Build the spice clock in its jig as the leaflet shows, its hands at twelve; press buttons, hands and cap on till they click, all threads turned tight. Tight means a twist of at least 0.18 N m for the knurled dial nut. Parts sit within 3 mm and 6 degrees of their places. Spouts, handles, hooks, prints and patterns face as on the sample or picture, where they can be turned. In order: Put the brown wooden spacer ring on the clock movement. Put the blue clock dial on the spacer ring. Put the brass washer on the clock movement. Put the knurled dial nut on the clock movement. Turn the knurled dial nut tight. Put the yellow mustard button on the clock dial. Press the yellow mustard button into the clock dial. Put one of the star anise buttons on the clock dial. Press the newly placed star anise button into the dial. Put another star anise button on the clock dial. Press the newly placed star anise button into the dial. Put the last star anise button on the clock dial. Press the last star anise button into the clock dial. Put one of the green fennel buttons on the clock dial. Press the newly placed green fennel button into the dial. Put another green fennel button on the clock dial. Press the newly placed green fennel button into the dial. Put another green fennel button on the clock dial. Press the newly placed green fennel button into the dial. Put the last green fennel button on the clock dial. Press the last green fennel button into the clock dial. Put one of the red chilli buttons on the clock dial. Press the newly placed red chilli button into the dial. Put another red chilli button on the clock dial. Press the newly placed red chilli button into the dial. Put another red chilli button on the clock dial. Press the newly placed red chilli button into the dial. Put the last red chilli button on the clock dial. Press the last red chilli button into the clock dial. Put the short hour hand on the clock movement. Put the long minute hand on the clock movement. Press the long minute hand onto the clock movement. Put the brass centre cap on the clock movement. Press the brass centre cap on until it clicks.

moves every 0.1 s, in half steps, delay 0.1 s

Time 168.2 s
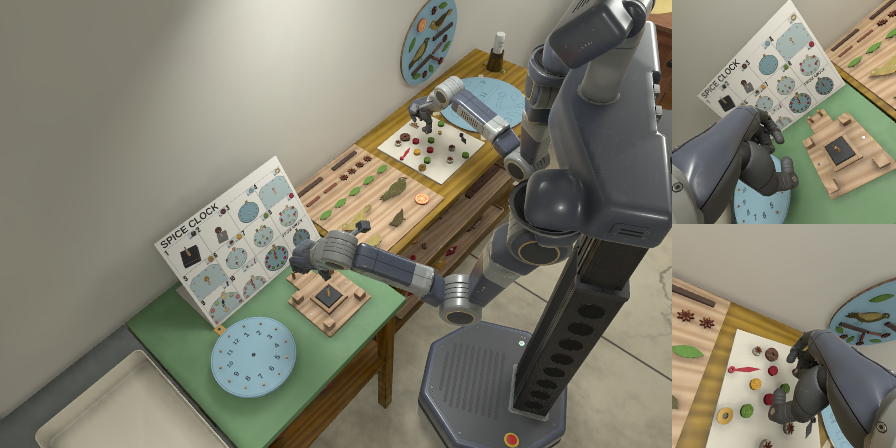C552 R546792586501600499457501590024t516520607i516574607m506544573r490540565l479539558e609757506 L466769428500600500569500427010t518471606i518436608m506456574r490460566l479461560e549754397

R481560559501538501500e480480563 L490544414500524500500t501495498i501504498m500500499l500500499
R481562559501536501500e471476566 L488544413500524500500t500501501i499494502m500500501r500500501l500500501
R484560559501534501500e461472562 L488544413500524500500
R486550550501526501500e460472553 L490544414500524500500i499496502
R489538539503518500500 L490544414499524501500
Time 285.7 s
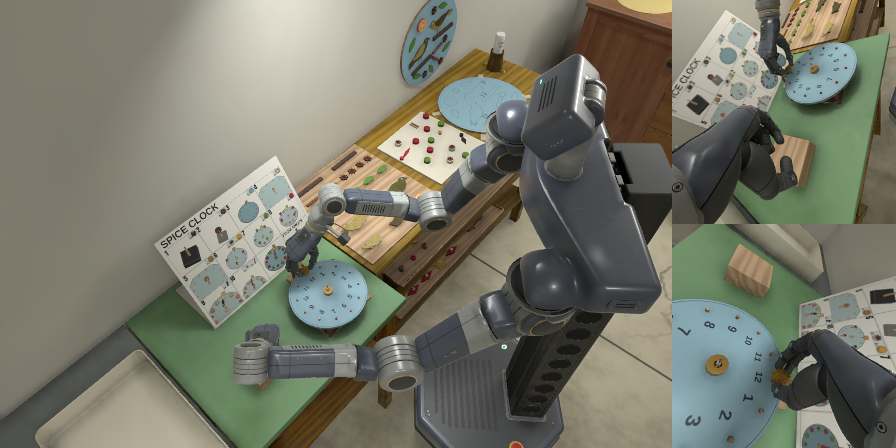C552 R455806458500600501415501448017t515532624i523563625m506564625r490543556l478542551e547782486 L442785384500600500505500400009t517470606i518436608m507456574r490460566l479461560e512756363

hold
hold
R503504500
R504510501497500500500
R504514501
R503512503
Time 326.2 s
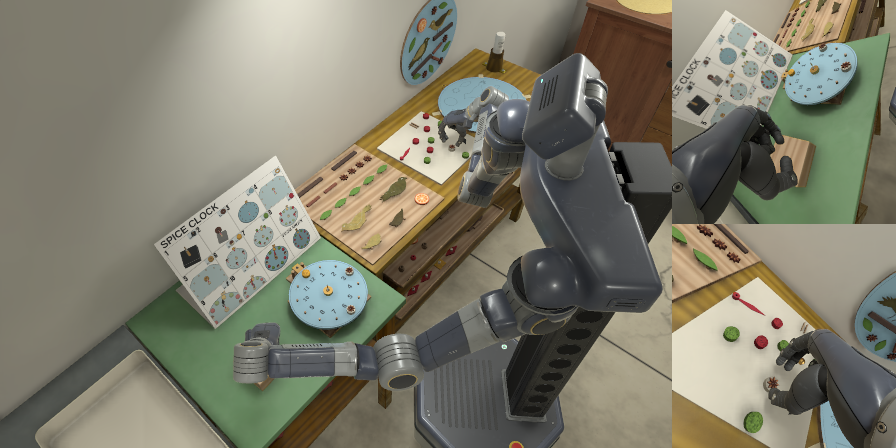C552 R577812591500600499421500562033t515523625i524571626m507571626r490540566l479539559e580787509 L442785385500600500505500400009t517470606i518436608m507456574r490460566l479461560e512756364

R501498499
hold
R500500497
R501512496
R505524494501502501500
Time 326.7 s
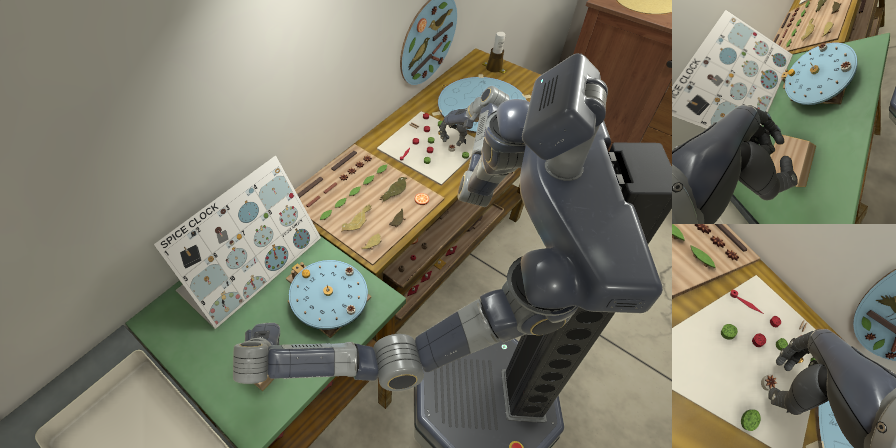C552 R577812591500600500421500562033t515523625i524571626m507571626r490540566l479539559e581787509 L442785384500600500505500400009t517470606i518436608m507456574r490460566l479461560e512756364

R505528494
R503526497
R501518499
R501508499
R501502499
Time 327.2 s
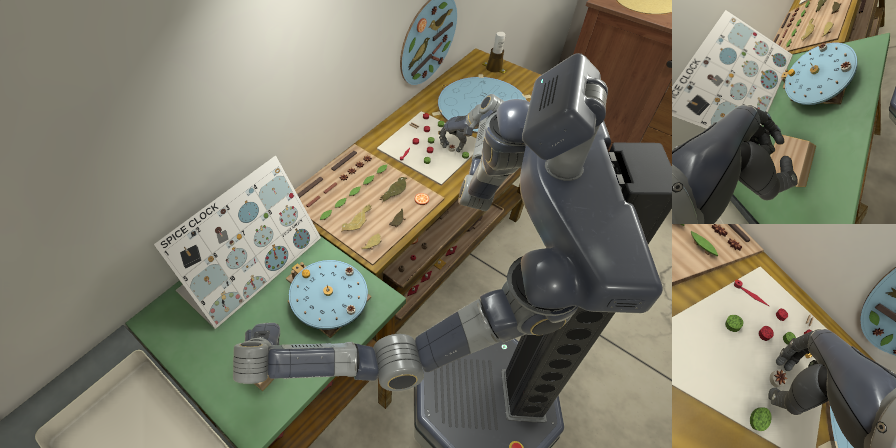C552 R578819590500600500422500562033t515523625i524571626m507571626r490540566l479539559e581788506 L442785384500600500505500400009t517470606i518436608m507456574r490460566l479461560e512756364

hold
Rt500505500i500494500m500495500
Rt500512500i500493500m500489500
Rt500508500i500493500m500494500
Rt500506499i500493499m500494499
Ri499497499m500497499
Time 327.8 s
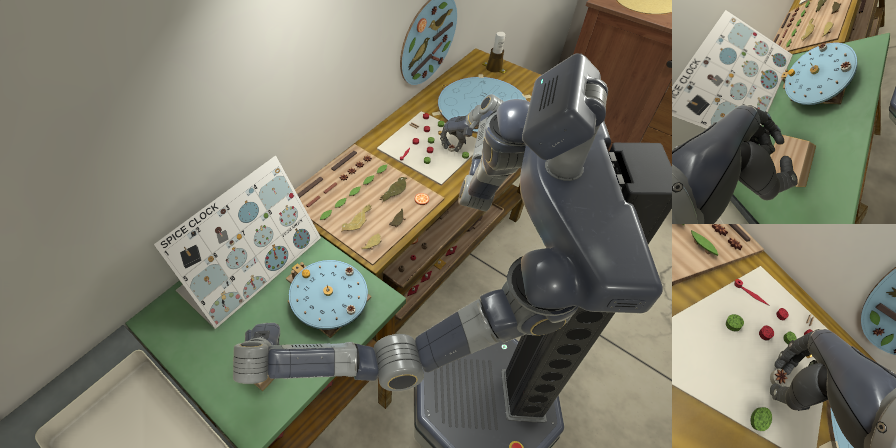C552 R578819590500600500422500563020t515529625i524565626m507564626r490540566l479539559e581788506 L442785384500600500505500400009t517470606i518436608m507456574r490460566l479461560e512756364

Rt500509497i499496498m499495498r500500498l500501499
Rt501514496i499495498m499494497r500500497l501500497
Rt501511497i499496499m500495498r500500497l501500497
R498496496m500495498r500500497l501500497
R486486479500498500500r500500497
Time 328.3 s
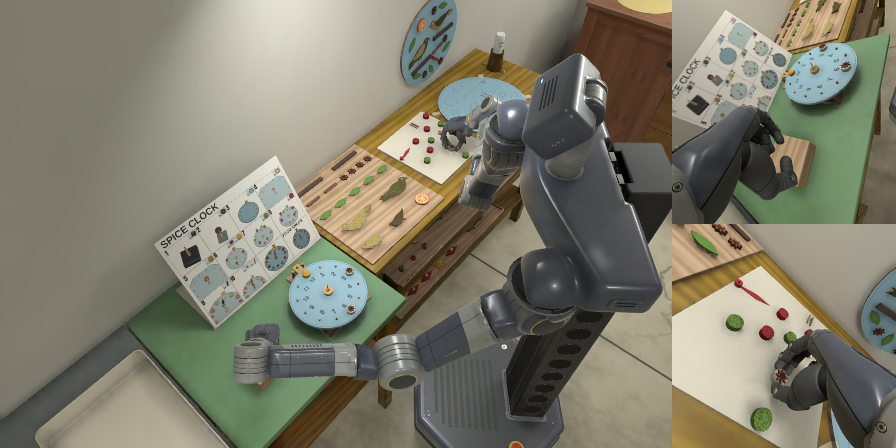C552 R578819590500600500422500562017t515531624i524563625m506562625r490540563l479539557e581788506 L442785384500600500505500400009t517470606i518436608m507456574r490460566l479461560e512756364

R474476460t500510497r500500497l500500498
R457476438500496500500
R443480423500496500500r500500497l500501498
R440484415500496500500
R439488413500494500500t500512497i499494498m500494498r500501498l500501498
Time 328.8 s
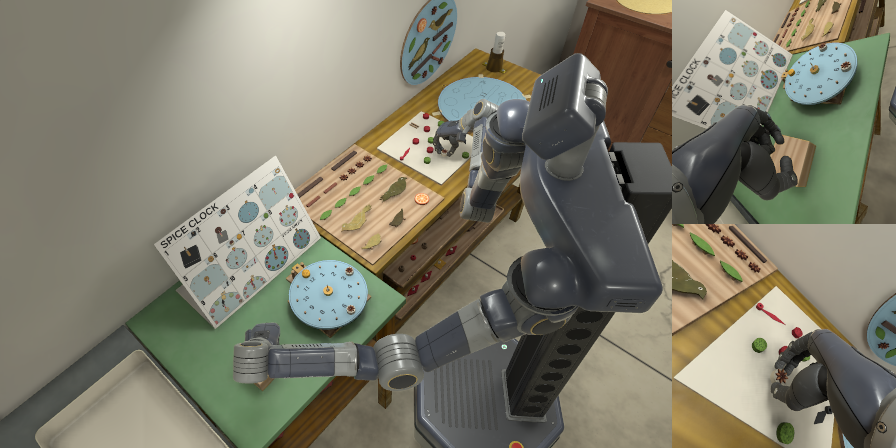C552 R568814578500600500420500561017t516531624i523563625m506562625r490540560l479539554e580791495 L442785384500600500505500400009t517470606i518436608m507456574r490460566l479461560e512756364

R439490416499492501500t500513496i499493498m500493497r500501498
R439488416499494501500t500514496l500501499
R439488416499494501500r499501499l500501499
R439488416499492501500
R439488416500492500500r500502499
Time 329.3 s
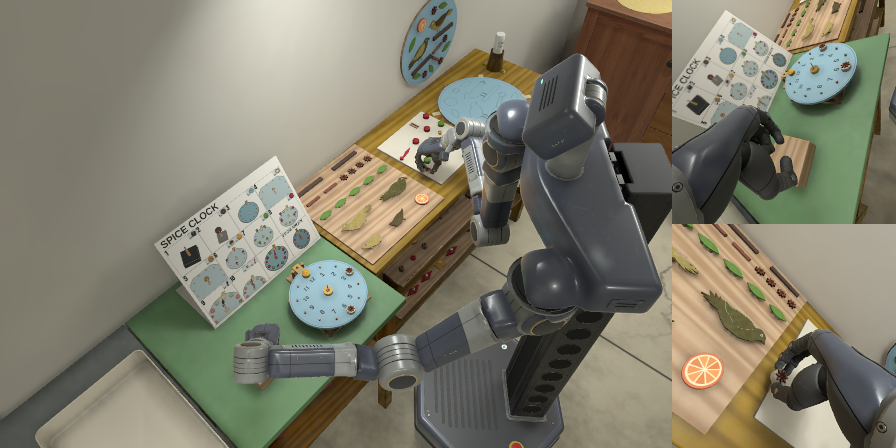C552 R550811554500600500417500556017t515531624i524563625m506562625r490541557l478541551e586793474 L442785384500600500505500400009t517470606i518436608m507456574r490460566l479461560e512756364

R439490416500492500500
R439490416499494501500
R440488417499494501500
R440488417500492500500
R439488416500492500500
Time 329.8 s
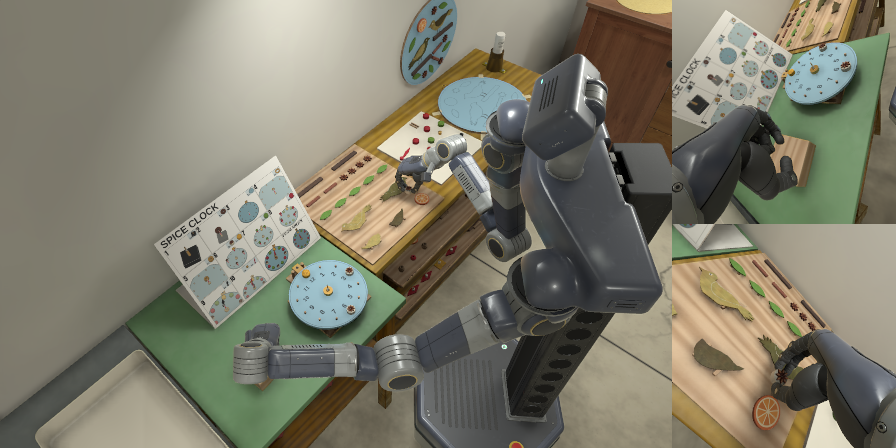C552 R533808531500600500414500550017t515531624i524563625m506562625r490543556l478541551e596791464 L442785384500600500505500400009t517470606i518436608m507456574r490460566l479461560e512756364

R439488416499492501500
R439488416499494501500
R439488416499494501500
R440488417499492501500
R440490417500492500500
